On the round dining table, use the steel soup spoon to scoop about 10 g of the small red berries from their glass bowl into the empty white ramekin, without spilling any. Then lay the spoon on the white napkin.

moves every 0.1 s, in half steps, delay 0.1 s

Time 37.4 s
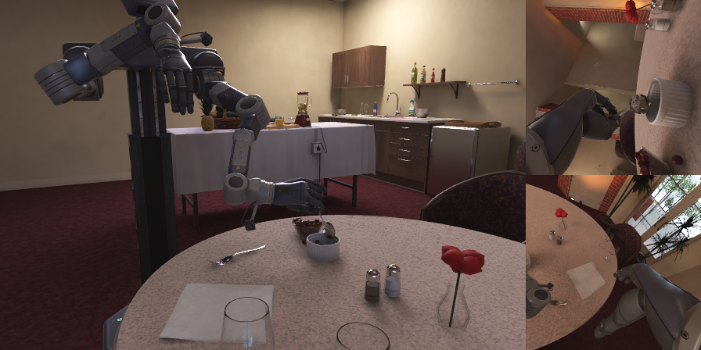C511 R454503461500600500539500408096t515488623i521606624m504606625r487607622l472604602e373486485 L538574491571553547430547553000t521451620i521443623m508467595r489456610l472417609e492508542

hold
hold
hold
L497480501504506495500
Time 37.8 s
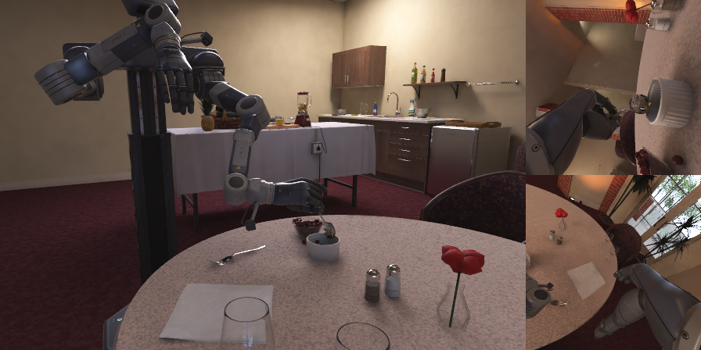C511 R454503461500600500539500408096t515488623i521606624m504606625r487607622l472604602e373486485 L538574491571553547430547553000t521451620i521443623m508467595r489456610l472417609e492508542

L497462501508514490500e522484509
L498452504511520485500e531484520
L500450506514524482500e536488528
L498456510515526480500e537494535
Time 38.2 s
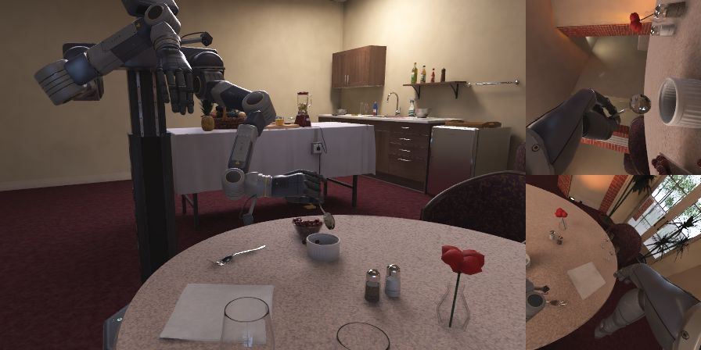C511 R454503461500600500539500408096t515488623i521606624m504606625r487607622l472604602e373486485 L538566491580543541441549564000t521451620i521443623m508467595r489456610l472417609e497505544

L496466516515528480500e538502540
L494474519515528480500e536506543
L493480523515528480500e532510544
L493488523516528478500e528512547
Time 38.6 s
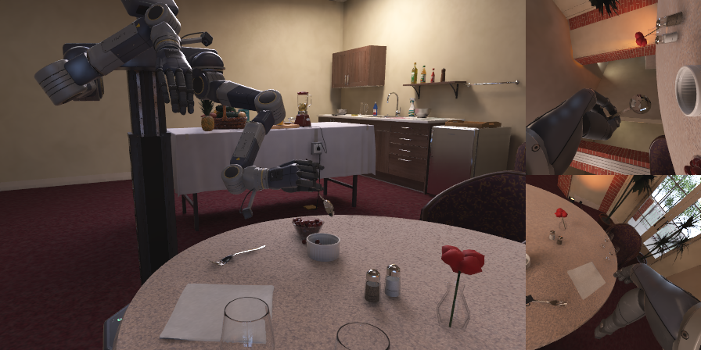C511 R454503461500600500539500408096t515488623i521606624m504606625r487607622l472604602e373486485 L538558493593526526464548580000t521451620i521443623m508467595r489456610l472417609e506504553

L493492521516526478500e524516547
L494496519515526480500e522516546
L495498517515528480500e521512548
L495498517515528480500e520510550
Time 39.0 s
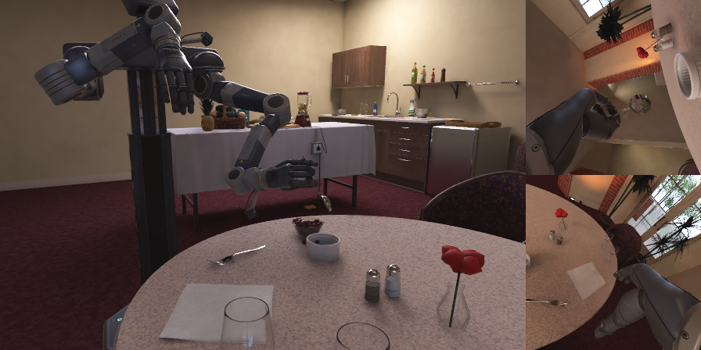C511 R454503461500600500539500408096t515488623i521606624m504606625r487607622l472604602e373486485 L537556497599509508489541590000t521451620i521443623m508467595r489456610l472417609e512507564

L494498519515528480500e519510553
L492498518515528480500e518508555
L492498518515528480500e517502553
L494498519516528478500e514500554
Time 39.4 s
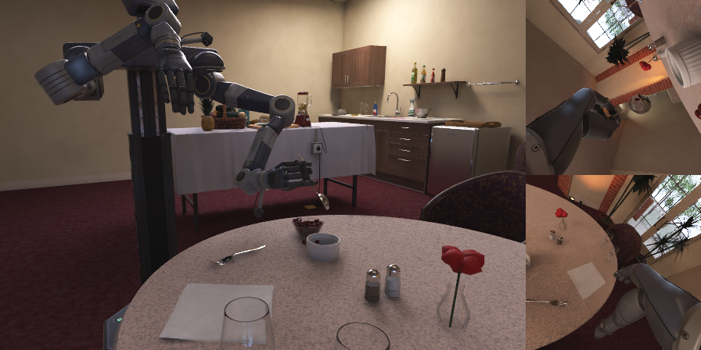C511 R454503461500600500539500408096t515488623i521606624m504606625r487607622l472604602e373486485 L536556500599495487514530594000t521451620i521443623m508467595r489456610l472417609e517509576

L495498517516528478500e513496556
L493498517515528480500e512494555
L492498518515528480500e511490552
L494498519515526480500e508488553
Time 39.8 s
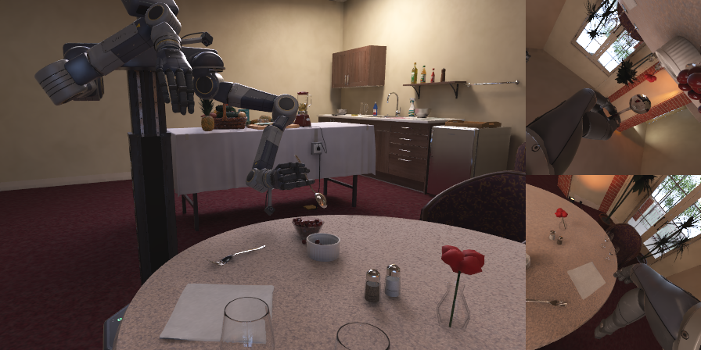C511 R454503461500600500539500408096t515488623i521606624m504606625r487607622l472604602e373486485 L534555503592482465538515591000t521451620i521443623m508467595r489456610l472417609e520508589

L494496519515526480500e506486548
L494496519515528480500e505482545
L493498517515528480500e503484545
L495498517515528480500e503482540
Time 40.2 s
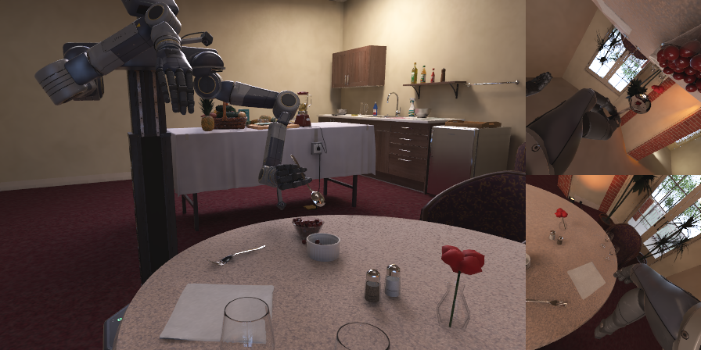C511 R454503461500600500539500408096t515488623i521606624m504606625r487607622l472604602e373486485 L533555506579474444557498582000t521451620i521443623m508467595r489456610l472417609e522504601

L494498519515528480500e502478536
L492498518515528480500e501474533
L493498517515528480500e501478524
L495496517515528480500e501474524
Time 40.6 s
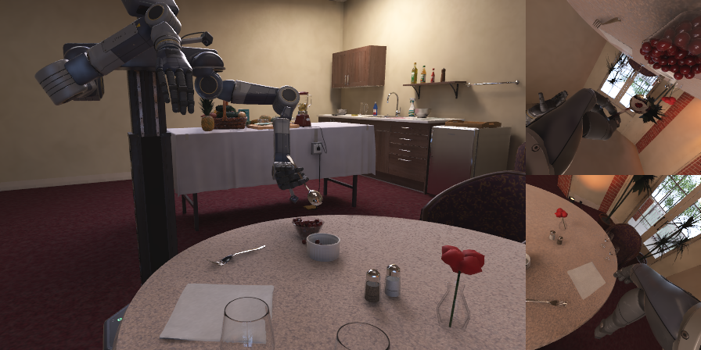C511 R454503461500600500539500408096t515488623i521606624m504606625r487607622l472604602e373486485 L531555509561471426571479567000t521451620i521443623m508467595r489456610l472417609e522499610

L492498518515528480500e500474520
L492498518515528480500e501474513
L493496517515528480500e501472513
L492496518515528480500e501474509
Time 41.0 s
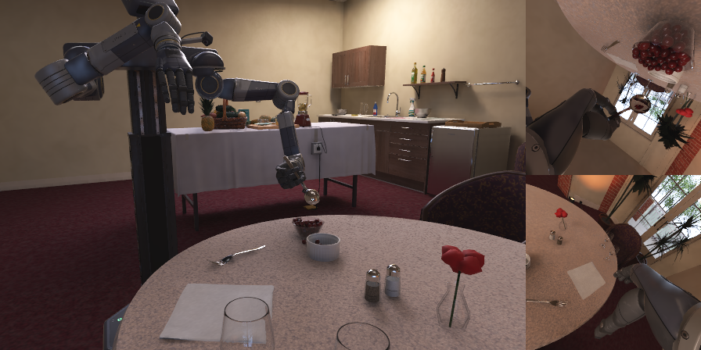C511 R454503461500600500539500408096t515488623i521606624m504606625r487607622l472604602e373486485 L529555513539473412579461547000t521451620i521443623m508467595r489456610l472417609e522494614

L493498521516528478500e501472503
L493498523516528478500e504464491
L491498520515526480500
L491498516515528480500
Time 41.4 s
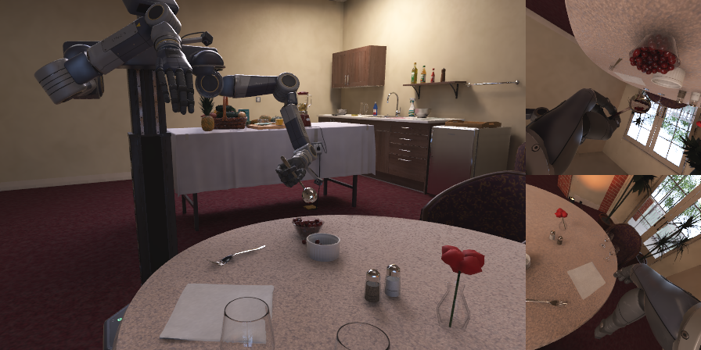C511 R454503461500600500539500408096t515488623i521606624m504606625r487607622l472604602e373485485 L527555517516479403579444525000t521451620i521443623m508467595r489456610l472417609e522486616

L493502510515528480500e505470474
L496516505511522485500e503494477
L497526503507514490500e504516480
L497520501505508493500e502514490
